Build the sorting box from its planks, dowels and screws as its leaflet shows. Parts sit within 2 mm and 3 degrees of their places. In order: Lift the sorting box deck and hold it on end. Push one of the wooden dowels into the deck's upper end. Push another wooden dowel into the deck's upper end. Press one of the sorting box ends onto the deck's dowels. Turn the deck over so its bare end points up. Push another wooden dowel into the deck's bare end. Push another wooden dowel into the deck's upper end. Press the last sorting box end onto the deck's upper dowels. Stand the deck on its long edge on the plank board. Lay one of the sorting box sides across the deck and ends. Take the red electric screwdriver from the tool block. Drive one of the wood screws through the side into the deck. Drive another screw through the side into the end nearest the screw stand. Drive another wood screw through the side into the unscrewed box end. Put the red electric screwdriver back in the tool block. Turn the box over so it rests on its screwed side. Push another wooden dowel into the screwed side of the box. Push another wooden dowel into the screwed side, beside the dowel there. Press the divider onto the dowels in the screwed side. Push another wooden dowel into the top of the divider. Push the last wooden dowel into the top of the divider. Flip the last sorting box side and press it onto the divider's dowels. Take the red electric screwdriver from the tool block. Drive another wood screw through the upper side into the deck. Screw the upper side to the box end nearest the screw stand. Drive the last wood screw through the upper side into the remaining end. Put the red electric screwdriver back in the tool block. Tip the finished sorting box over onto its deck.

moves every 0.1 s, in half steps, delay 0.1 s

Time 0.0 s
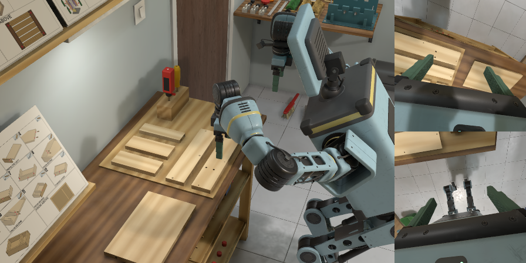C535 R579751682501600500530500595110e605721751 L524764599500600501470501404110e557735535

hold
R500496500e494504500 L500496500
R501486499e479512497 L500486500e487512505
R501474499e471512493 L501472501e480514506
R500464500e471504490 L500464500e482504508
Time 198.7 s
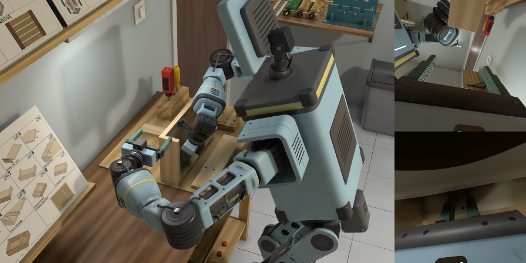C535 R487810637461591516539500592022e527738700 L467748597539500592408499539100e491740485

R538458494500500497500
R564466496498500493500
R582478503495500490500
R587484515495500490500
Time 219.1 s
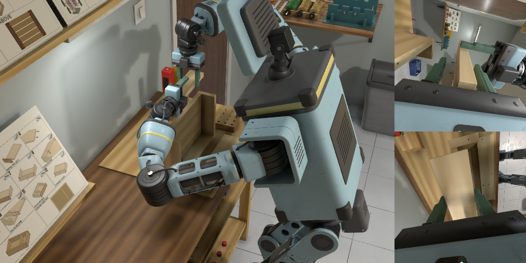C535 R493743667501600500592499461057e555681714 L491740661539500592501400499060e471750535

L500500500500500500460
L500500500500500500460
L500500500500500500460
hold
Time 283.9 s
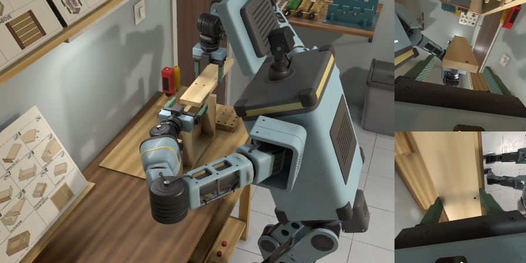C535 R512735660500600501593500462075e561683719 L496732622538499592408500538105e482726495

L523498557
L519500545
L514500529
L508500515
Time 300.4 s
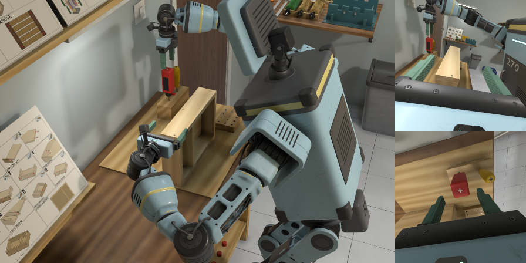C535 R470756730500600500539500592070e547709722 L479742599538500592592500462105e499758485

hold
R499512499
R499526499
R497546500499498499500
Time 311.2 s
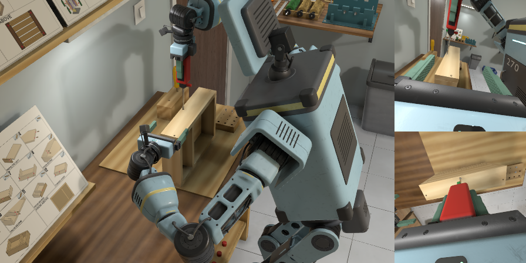C535 R488725653499600500538500593042e544684706 L479742599538500592592500462105e499758485

R496534502497502497500
R496534502
R497534500
R497536500
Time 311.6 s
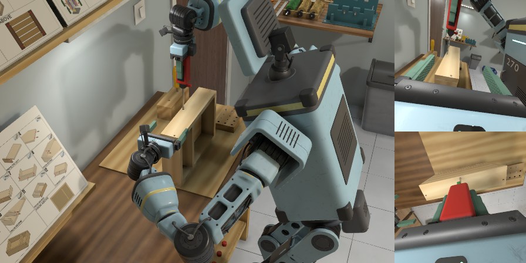C535 R488725653499600500538501592042e544684706 L479742599538500592592500462105e499758485

hold
hold
R497536500
hold
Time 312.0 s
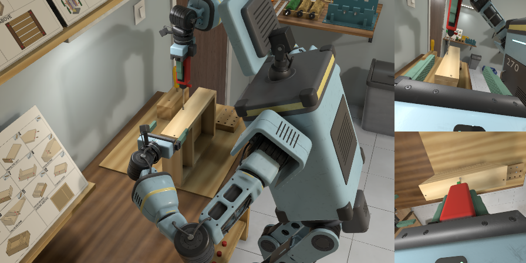C535 R488726653499600500538501593042e544684706 L479742599538500592592500462105e499758485

R497536500
hold
R496536502
hold
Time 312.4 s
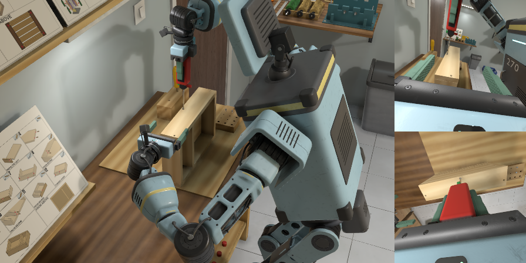C535 R488726653499600500538501593042e544685706 L479742599538500592592500462105e499758485

R496536502
R497536500
R497536500
hold
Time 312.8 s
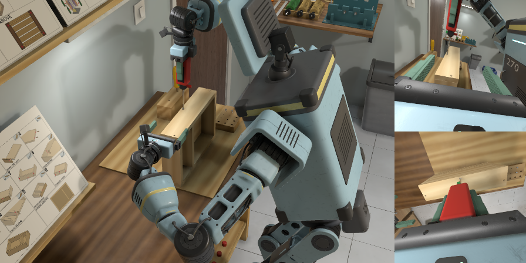C535 R488727653499600500538501593042e544685706 L479742599538500592592500462105e499758485

R496536502
R496536502
R497536500
R497536500
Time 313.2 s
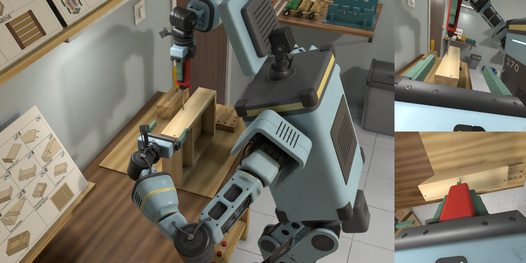C535 R488727653499600500538501593042e544685707 L480742599538500592592500462105e499758485

hold
R496536502
hold
R497536500
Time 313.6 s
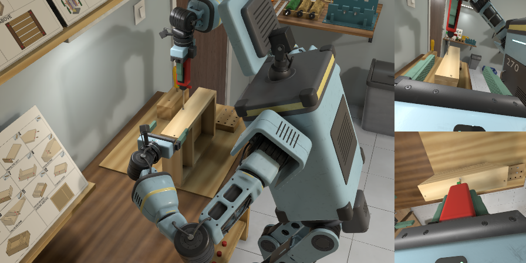C535 R488727653499600500537501593042e543685707 L479742599538500592592500462105e499758485

R497536500
R497538500
hold
hold
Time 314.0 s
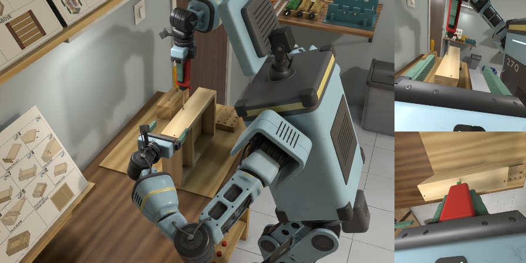C535 R488728653498600500536500593042e543685707 L480742599538500592592500462105e499758485

hold
R497522500
R499504501
R503476508
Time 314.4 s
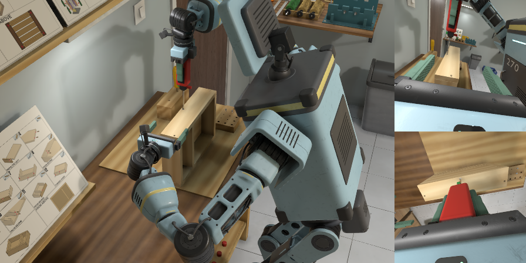C535 R488728653499600500537500593042e543685707 L479742599538500592592500462105e499758485

R512452517
R529448543e535478519
R541464565e550490541
R550484584e560506559
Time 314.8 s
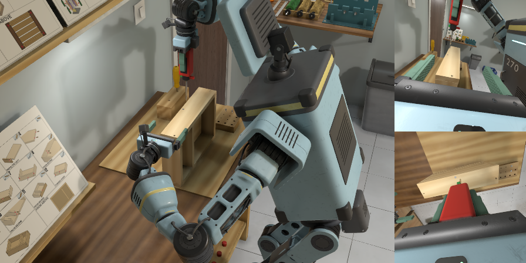C535 R492719659500600499539501592042e547683709 L479741599538500592592500462105e499758485

R552494594e566516564
R555498597e570520560
R556498596e571524555
R557496594e571526550
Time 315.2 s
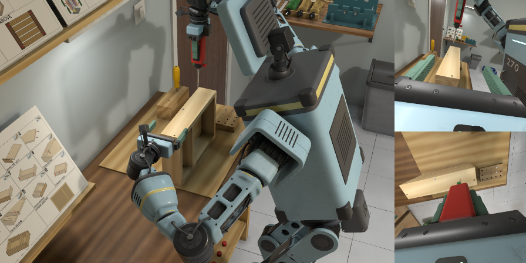C535 R503718680500600499539501592042e562686722 L479742599538500592592500462105e499758485

R556496593e570526543
R555504594e568532538
R553510590e569534534
R551524577e565538530
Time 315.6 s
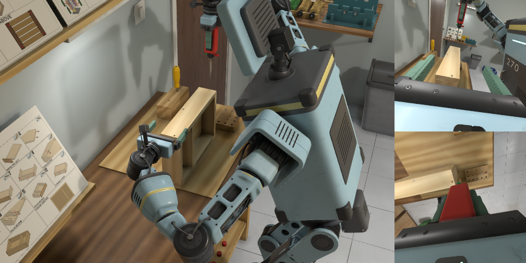C535 R515718700499600499539501592042e577692732 L479742599538500592592500462105e499758485

R549542565501500499500e562544527
R546564551e559550525
R541582538e560552520
R539592531
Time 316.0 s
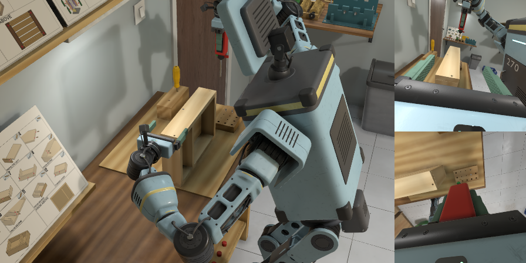C535 R524727712500600500538500592042e591702738 L479742599538500592592500462105e499758485

R541596527
R541598527
R538598527
R533590523
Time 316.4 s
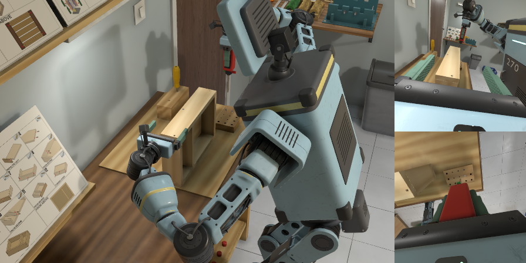C535 R534751720500600500539500592042e605714741 L479742599538500592592500462105e499758485

R526580516
R513562509
R504538504
R500516500
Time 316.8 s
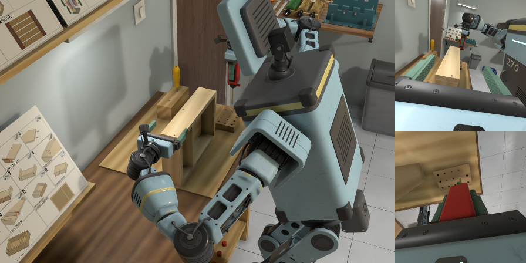C535 R539767723500600499538501592042e613722741 L479742599538500592592500462105e499758485

R501504499
hold
R500498500
hold
R500506497
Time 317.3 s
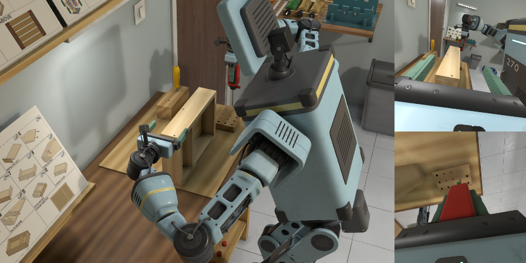C535 R539768723500600499538500592042e614722741 L479742599538500592592500462105e499758485

R501512496
R501518496
R500522497
R500520497
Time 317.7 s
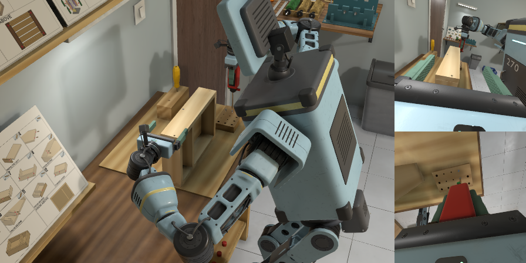C535 R539772722500600500538500592042e614723741 L479742599538500592592500462105e499758485

R501516499
R500510500
R500512500
R500510500
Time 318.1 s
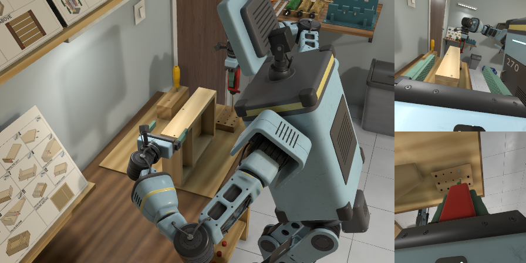C535 R539773722500600500538500592042e614723741 L479742599538500592592500462105e499758485

R501504501
R501488501
R500472500
R499454499
